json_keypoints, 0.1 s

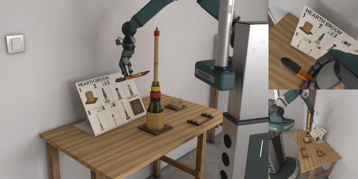R 291 479 320, -56 -17 -81, 77 27 -58, 12, tips 13 31 124, 21 56 125, 4 59 124. Base. Camera -1152 855 719, 92 -26 -30, -27 -96 0
{"arm": {"points": [358.4, 499.2, 417.4, 279.1, 474.7, 329.3, 303.5, 483.1, 310.7], "thumb": [13.3, 30.7, 124.5], "index": [20.6, 56.4, 125.1], "middle": [3.9, 58.6, 124.4]}, "base": [0.0, 0.0, 0.000]}

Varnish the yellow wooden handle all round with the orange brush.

{"arm": {"points": [413.1, 482.4, 441.2, 340.2, 474.3, 345.7, 356.5, 478.6, 335.0], "thumb": [14.3, 47.7, 119.5], "index": [20.0, 47.4, 121.5], "middle": [4.3, 51.6, 121.3]}}
